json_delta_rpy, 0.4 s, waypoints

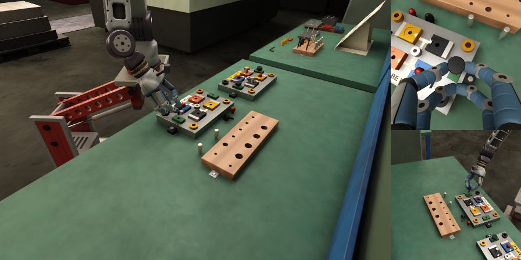R 465 -403 81, 58 -5 -82, -15 -99 -5, 19, tips 18 -17 145, 18 19 146, -18 5 141, -18 -4 141. Base. Camera 553 -1070 503, -1 79 -61, 100 3 2

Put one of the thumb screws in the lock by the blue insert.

{"arm": {"position": {"x": 5.4, "y": -0.1, "z": -3.8}, "rotation": {"roll": -2.0, "pitch": 0.5, "yaw": 2.5}, "grip": 0.04, "thumb": {"thumb_x": 0.1, "thumb_y": 36.1, "thumb_z": -23.0}, "index": {"index_x": 0.0, "index_y": -52.0, "index_z": -39.0}, "middle": {"middle_x": 0.0, "middle_y": -35.5, "middle_z": -28.5}, "ring": {"ring_x": 0.0, "ring_y": 35.0, "ring_z": -28.0}}, "base": {"forward": 0.1, "left": 0.0, "turn_left": 0.0}}
